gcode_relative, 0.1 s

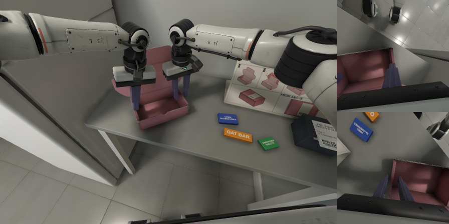R 586 -105 68, 3 -6 -100, -30 95 -6, 34. L 527 87 80, -5 17 -98, -29 94 17, 0. Base. Head -6 50. Camera 145 -8 492, 63 -6 -77, -10 -100 0

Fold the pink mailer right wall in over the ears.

T1 G91 G1 X-0.5 Y0.8 Z6.9 A-1.5 B-0.4 C0.1 S0.0
